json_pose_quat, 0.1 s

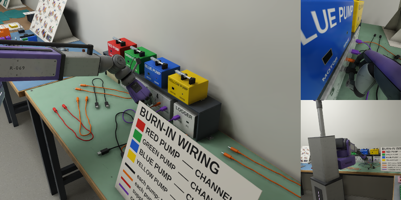R 699 241 850, 43 28 -86, 37 -92 -12, 0, tips 15 37 103, 19 61 104, 7 33 70, -8 29 64, -17 31 57. Base. Camera 483 -861 1530, 16 84 -51, 98 -20 -1
{"arm": {"position": [0.699, 0.241, 0.850], "rotation": [0.104, -0.949, -0.168, -0.244], "gripper": 0.000, "thumb": [0.015, 0.037, 0.103], "index": [0.019, 0.061, 0.104], "middle": [0.007, 0.033, 0.070], "ring": [-0.008, 0.029, 0.064], "little": [-0.017, 0.031, 0.057]}, "base": [0.000, 0.000, 0.000]}

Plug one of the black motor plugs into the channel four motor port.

{"arm": {"position": [0.707, 0.245, 0.849], "rotation": [0.116, -0.950, -0.158, -0.243], "thumb": [0.022, 0.065, 0.081], "index": [0.026, 0.033, 0.078], "ring": [-0.008, 0.029, 0.063], "little": [-0.017, 0.031, 0.058]}}
